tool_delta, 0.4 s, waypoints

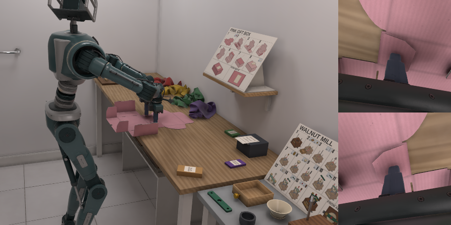R -39 761 1929, 0 100 1, 40 1 -92, 0. L -101 760 2076, 0 100 -1, 39 -1 -92, 0. Base. Camera 1586, 2 34 94, 100 -6 0

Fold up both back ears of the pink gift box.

R497523426500499500538 L502477426499499500538 B500500500
